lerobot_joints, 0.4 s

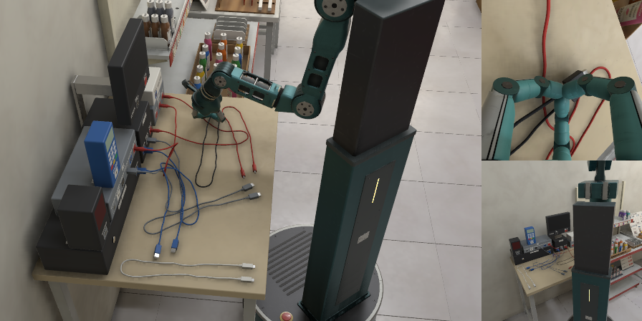R joints -38 1 103 0 -71 136, 415 181 24, 32 -32 -89, -30 -93 22, 1, tips 0 -6 137, 8 4 134, -10 6 136. Torso joints 739. Base. Camera -850 950 1220, 59 -42 -69, -57 -82 1
{"j1.pos": -38.5, "j2.pos": 1.4, "j3.pos": 103.4, "j4.pos": -0.1, "j5.pos": -70.5, "j6.pos": 135.6, "grip.pos": 1, "thumb_x.pos": 0.0, "thumb_y.pos": -5.5, "thumb_z.pos": 136.9, "index_x.pos": 7.6, "index_y.pos": 4.4, "index_z.pos": 134.2, "middle_x.pos": -10.5, "middle_y.pos": 6.1, "middle_z.pos": 135.8, "t1.pos": 739.0, "forward.pos": 0.0, "left.pos": 0.0, "turn_left.pos": 0.0}

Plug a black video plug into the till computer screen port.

{"j1.pos": -38.5, "j2.pos": 1.6, "j3.pos": 104.0, "j4.pos": -0.2, "j5.pos": -71.3, "j6.pos": 135.7, "grip.pos": 0, "thumb_x.pos": 0.0, "thumb_y.pos": 8.5, "thumb_z.pos": 124.8, "index_x.pos": -6.4, "index_y.pos": -3.6, "index_z.pos": 122.1, "middle_x.pos": 7.5, "middle_y.pos": -3.9, "middle_z.pos": 120.6, "t1.pos": 739.2, "forward.pos": -0.1, "left.pos": 0.0, "turn_left.pos": 0.0}
